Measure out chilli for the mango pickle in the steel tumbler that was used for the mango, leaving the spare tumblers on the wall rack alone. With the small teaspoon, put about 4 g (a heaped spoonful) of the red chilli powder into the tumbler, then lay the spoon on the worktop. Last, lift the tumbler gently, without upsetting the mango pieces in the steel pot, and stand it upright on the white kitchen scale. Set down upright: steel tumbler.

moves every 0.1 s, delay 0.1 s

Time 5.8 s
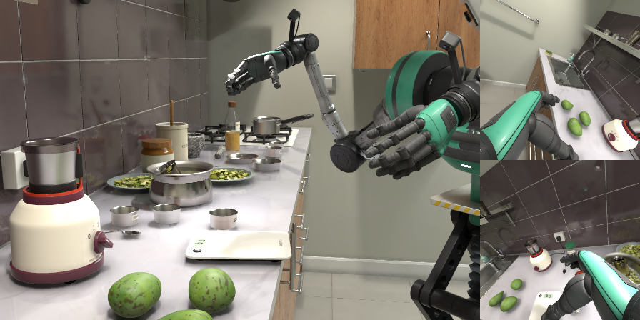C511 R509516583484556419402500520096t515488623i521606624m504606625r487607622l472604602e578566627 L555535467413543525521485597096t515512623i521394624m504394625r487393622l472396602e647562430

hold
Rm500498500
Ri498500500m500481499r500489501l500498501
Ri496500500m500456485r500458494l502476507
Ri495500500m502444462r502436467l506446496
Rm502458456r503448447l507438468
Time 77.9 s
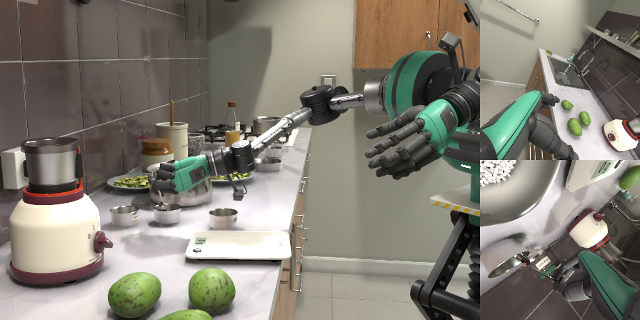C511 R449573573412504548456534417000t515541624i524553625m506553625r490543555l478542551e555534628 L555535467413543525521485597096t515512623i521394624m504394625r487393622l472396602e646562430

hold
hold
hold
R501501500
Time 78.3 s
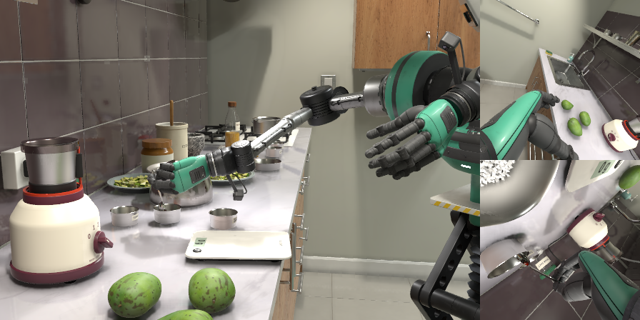C511 R449573573412504548456534417000t515541624i524553625m506553625r490543555l478542551e555534628 L555535467413543525521485597096t515512623i521394624m504394625r487393622l472396602e646562430

R501503501
R501505501501500500500
R501506502
R501506501501500500500
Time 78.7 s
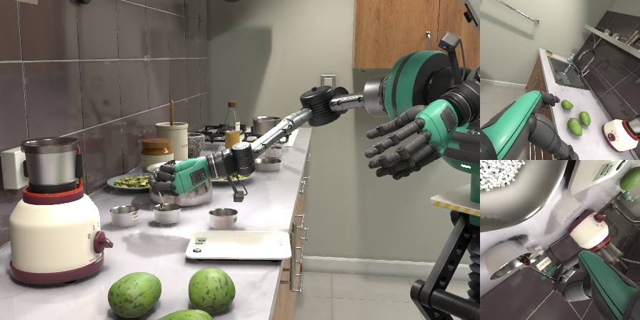C511 R449575573412504548456534417000t515541624i524553625m506553625r490543555l478542551e555534628 L555535467413543525521485597096t515512623i521394624m504394625r487393622l472396602e646562430

R501505501
R501505501501500500500
hold
hold
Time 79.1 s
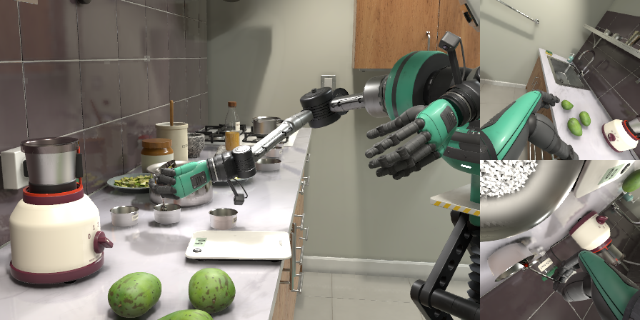C511 R449577573412503548456535417000t515541624i524552625m506553625r490543555l478542551e555535628 L555535467413543525521485597096t515512623i521394624m504394625r487393622l472396602e647562430

R500498500
hold
hold
hold
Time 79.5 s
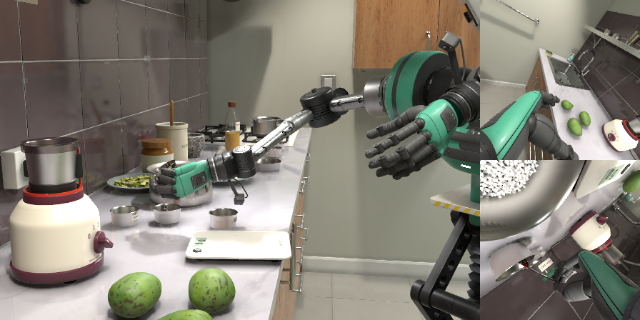C511 R449576574412503548456535417000t515541624i524552625m506553625r490543555l478542551e555535628 L555535467413543525521485597096t515512623i521394624m504394625r487393622l472396602e647562430

hold
hold
hold
R500500500t504517494m499492496
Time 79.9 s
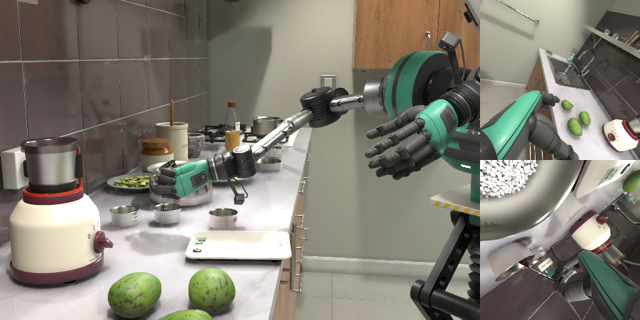C511 R449576573412503548456535417000t515541624i524552625m506553625r490543555l478542551e555535628 L555535467413543525521485597096t515512623i521394624m504394625r487393622l472396602e646562430

hold
hold
hold
hold
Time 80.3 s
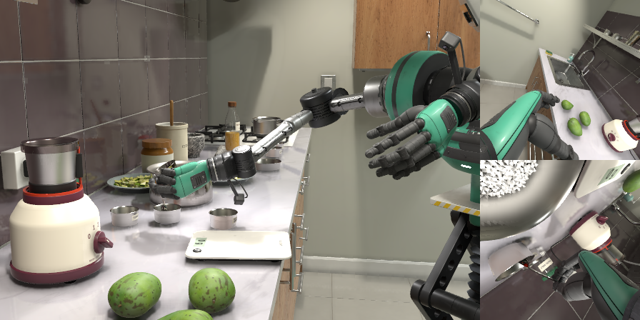C511 R449576573412503548456535417000t515541624i524552625m506553625r490543555l478542551e555535628 L555535467413543525521485597096t515512623i521394624m504394625r487393622l472396602e646562430

hold
hold
hold
hold
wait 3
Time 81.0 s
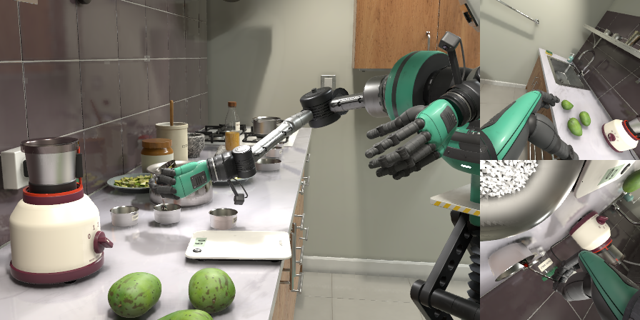C511 R449576573412503548456535417000t515541624i524552625m506553625r490543555l478542551e555535628 L555535467413543525521485597096t515512623i521394624m504394625r487393622l472396602e647562430

hold
hold
hold
hold
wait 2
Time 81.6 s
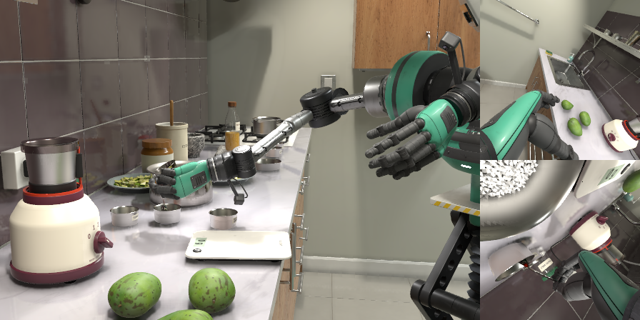C511 R449576573412503548456535417000t515541624i524552625m506553625r490543555l478542551e555535628 L555535467413543525521485597096t515512623i521394624m504394625r487393622l472396602e647562430

hold
hold
hold
hold
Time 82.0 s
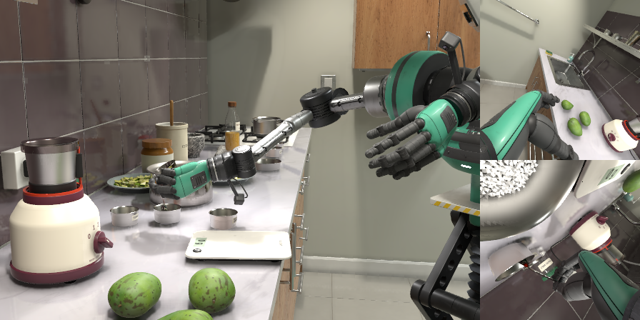C511 R449576573412503548456535417000t515541624i524552625m506553625r490543555l478542551e555535628 L555535467413543525521485597096t515512623i521394624m504394625r487393622l472396602e647562430

hold
R499501498503500497500
R498502497506500495500
R497505495510500492500
R496507494513500490500
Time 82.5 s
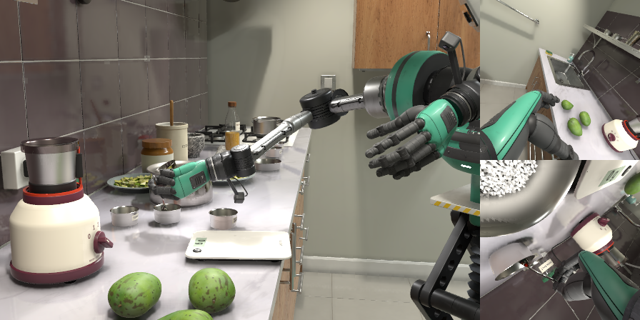C511 R449577573412504548457540419000t515541624i524552625m506553625r490543555l478542551e555536627 L555535467413543525521485597096t515512623i521394624m504394625r487393622l472396602e647562430

R496508493515500489500
R496509494515500489500
R496509495515500489500
R497509495514500490500
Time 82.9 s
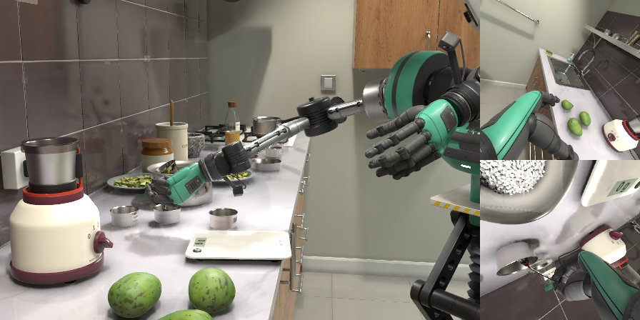C511 R447580570413507549464560429000t515541624i524552625m506553625r490543555l478542551e552542623 L555535467413543525521485597096t515512623i521394624m504394625r487393622l472396602e646562430

R497510495514500490500
R498511496514501490500
R498511496514501490500
R499510497514500490500
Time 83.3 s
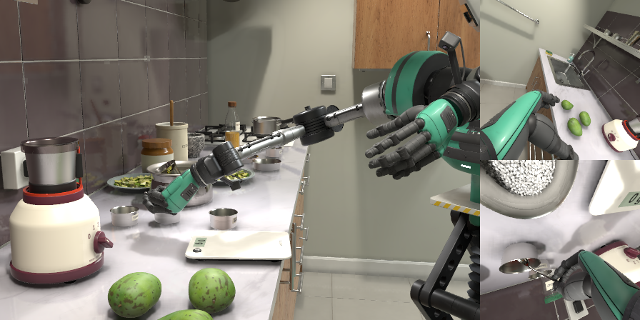C511 R446585569414509551474578443000t516541624i524552625m506553625r490543555l478542551e549547616 L555535467413543525521485597096t515512623i521394624m504394625r487393622l472396602e646562430

R498508497514500490500
R497505496515500489500
R496502494515500489500
R497499493515500489500
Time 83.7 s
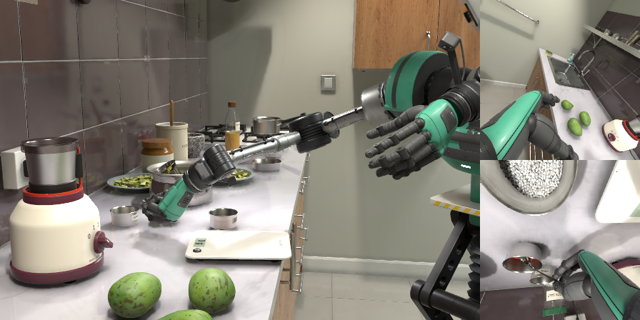C511 R445588567416510553488592462000t516541624i525553625m506553625r490543555l478542551e544551605 L555535467413543525521485597096t515512623i521394624m504394625r487393622l472396602e646562430

R497497494515501489500
R497496495515501489500t502516494
R497495495516501489500
R497494495515500490500
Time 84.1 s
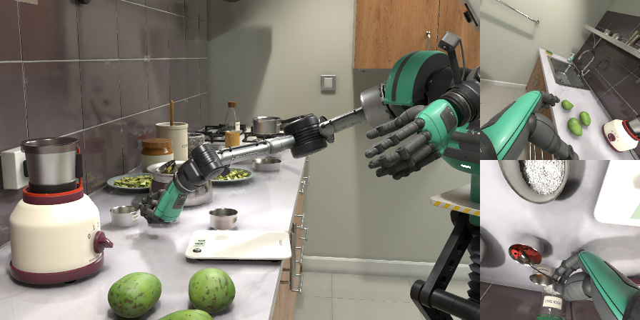C511 R444588565417511555500598480000t516541624i525553625m506553625r490543555l478542551e541552597 L555535467413543525521485597096t515512623i521394624m504394625r487393622l472396602e646562430

R497494495513500491500
R498496497509500493500
R500498498505500496500
hold
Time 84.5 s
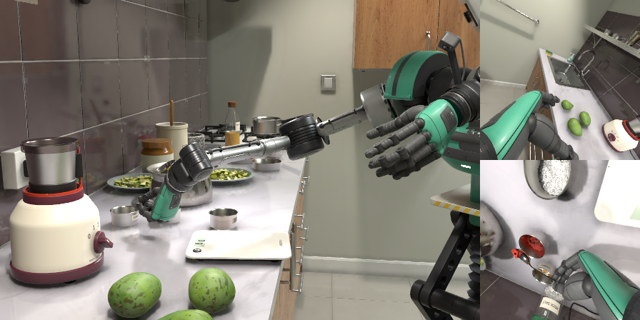C511 R442586563418512557513599498000t516541624i525553625m506553625r490543555l478542551e538551588 L555535467413543525521485597096t515512623i521394624m504394625r487393622l472396602e646562430

hold
R500499500
hold
hold
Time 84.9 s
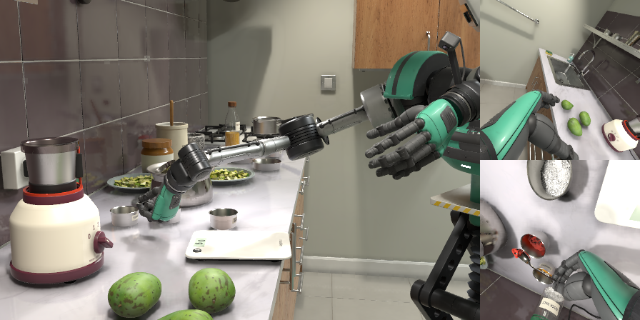C511 R443586563419512557514599500000t516541624i525553625m506553625r490543555l478542551e538551587 L555535467413543525521485597096t515512623i521394624m504394625r487393622l472396602e646562430

hold
R500494503502501501500
R499488506503501501500
R497480511505500502500
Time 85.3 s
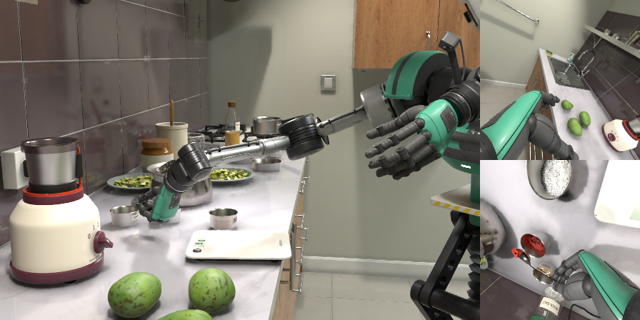C511 R443585564419511557514599501000t516541624i525553625m506553625r490543555l478542551e538551587 L555535467413543525521485597096t515512623i521394624m504394625r487393622l472396602e647562430

R496475515505500502500
R495472520505500502500
R495473524503501502500t501517493i497491496
R494476529501501502500
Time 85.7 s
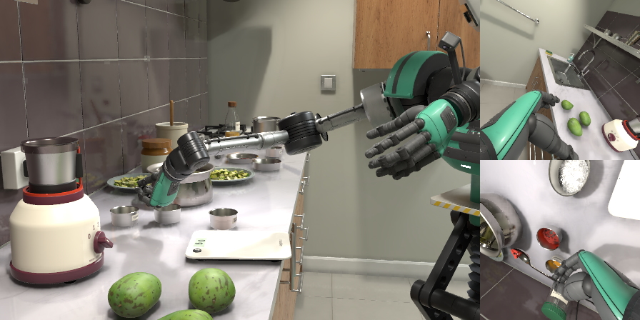C511 R441575570418504558511599508000t516541624i524553625m506553625r490543555l478542551e538547592 L555535467413543525521485597096t515512623i521394624m504394625r487393622l472396602e647562430

R493480533499501502500
R492485535498500502500
R491489537498500502500
R491492538497500502500
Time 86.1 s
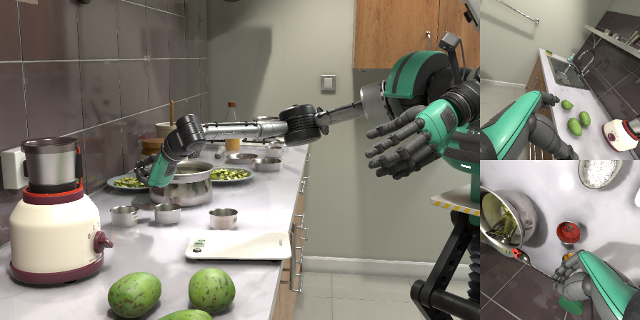C511 R438568582419503559508599506000t515541624i524553625m506553625r490543555l478542551e538544599 L555535467413543525521485597096t515512623i521394624m504394625r487393622l472396602e647562430

R491494538497500502500
R492496537496500503500
R493498536494500504500
R494497535492500506500
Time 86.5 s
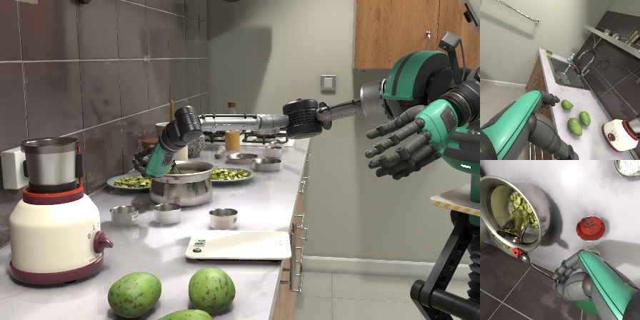C511 R434565597419503558505600502000t515541624i524553625m506553625r490543555l478542551e541541607 L555535467413543525521485597096t515512623i521394624m504394625r487393622l472396602e647562430

R495498533491500507500
R496497529490500507500
R497496525488500508500
R500494520487500510500
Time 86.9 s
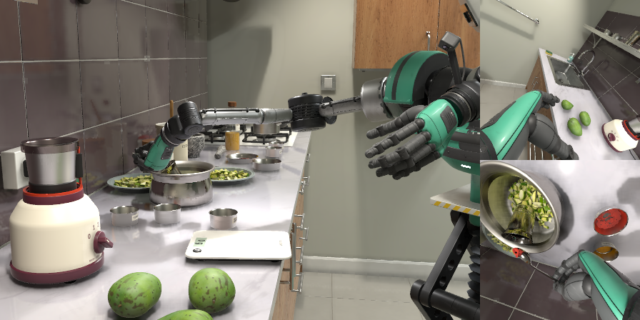C511 R432564610419503559496599490000t515541624i524553625m506553625r490543555l478542551e545538615 L555535467414543525521485597096t515512623i521394624m504394625r487393622l472396602e647562430

R503493516486499511500
R505492512485499511500
R505491510484499511500
R506490509484500512500
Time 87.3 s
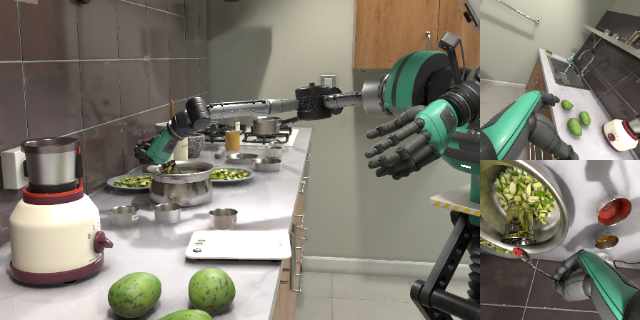C511 R432561617418502558480593468000t515541624i524553625m506553625r490543555l478542551e552528626 L555535467413543525521485597096t515512623i521394624m504394625r487393622l472396602e647562430

R506491509484500512500
R507491509484499512500
R508492510484499511500
R509492512484499511500
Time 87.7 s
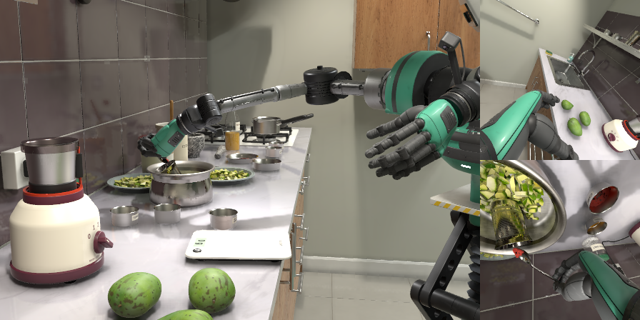C511 R434558620418502557467581451000t515541624i524553625m506553625r490543555l478542551e557519631 L555535467413543525521485597096t515512623i521394624m504394625r487393622l472396602e647562430

R509494513484500512500
R510494514484500512500
R510495514484500512500
R511495515484500512500
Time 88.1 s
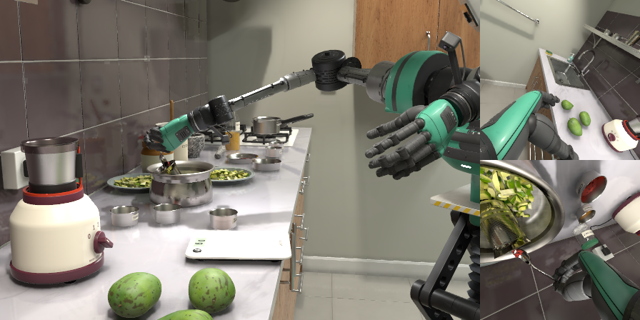C511 R438556625418502557456562435000t515541624i524553625m506553625r490543555l478542551e563510635 L555535467413543525521485597096t515512623i521394624m504394625r487393622l472396602e647562430

R510496513483500511500
R510496513484500511500
R509497511486500510500
R507498509489499508500
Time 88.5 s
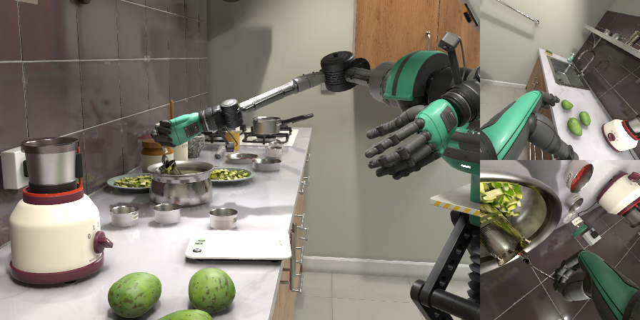C511 R442554631418502557448538423000t515541624i524553625m506553625r490543555l478542551e570512639 L555535467413543525521485597096t515512623i521394624m504394625r487393622l472396602e647562430

R505498506492499506500
hold
hold
hold
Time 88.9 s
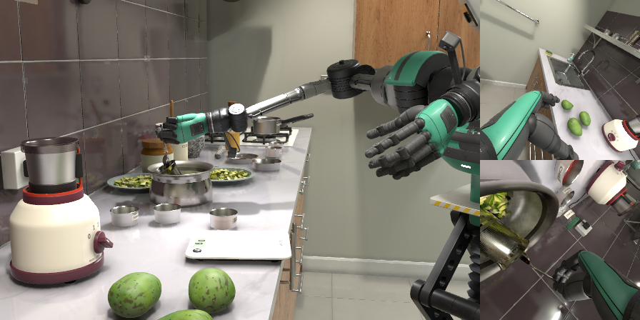C511 R444553633417502556446524419000t515541624i524553625m506553625r490543555l478542551e575517642 L555535467413543525521485597096t515512623i521394624m504394625r487393622l472396602e647562430

hold
hold
hold
hold
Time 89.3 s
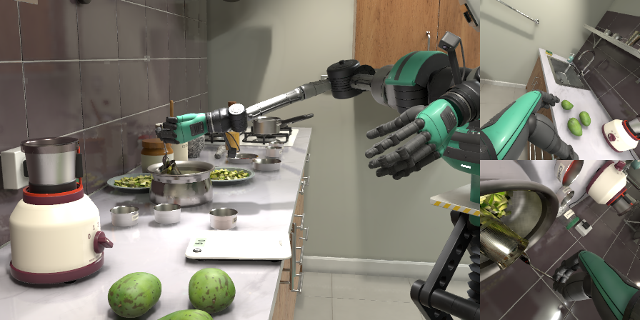C511 R444553633417501556446525419000t515541624i524553625m506553625r490543555l478542551e575517642 L555535467413543525521485597096t515512623i521394624m504394625r487393622l472396602e647562430

R500489497
R500479492500499500500
R502472480500497499500
R503474468500494499500
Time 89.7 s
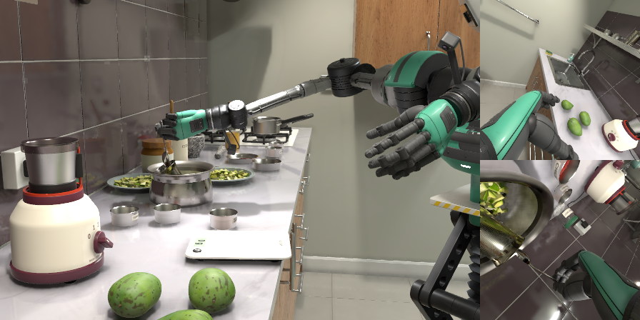C511 R444549632417501555447524419000t515541624i524553625m506553625r490543555l478542551e575515642 L555535468413543525521485597096t515512623i521394624m504394625r487393622l472396602e646562430

R504483455501492499500
R504493447502491499500
R505504443502490498500
R505509444502490499500
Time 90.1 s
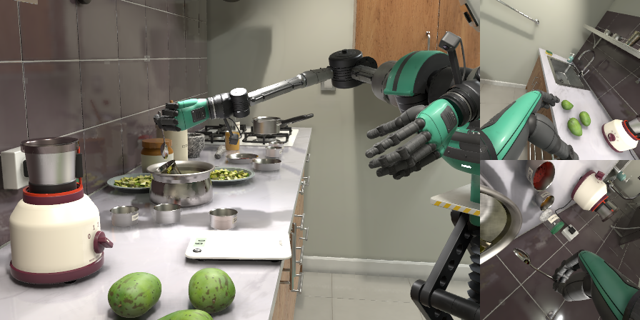C511 R446542615412502547455526415000t515541624i524553625m506553625r490543555l478542551e575509641 L555535467413543525521485597096t515512623i521394624m504394625r487393622l472396602e646562430

R505515445502490499500
R505520446502490499500
R505526449502490499500
R505529453502491499500
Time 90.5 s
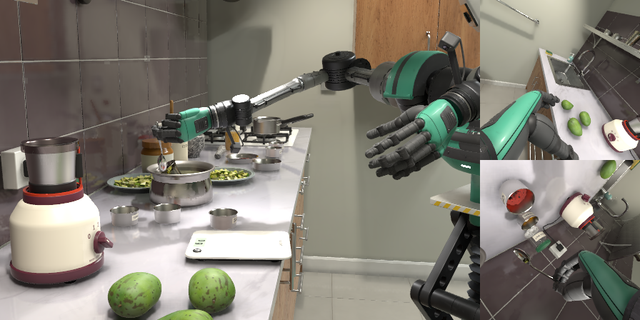C511 R448548593406503535468530410000t515541624i524553625m506553625r490543555l478542551e569511639 L555535467413543525521485597096t515512623i521394624m504394625r487393622l472396602e646562430

R504532461501493499500
R504533471501495500500
R502533482501496500500
R501531490
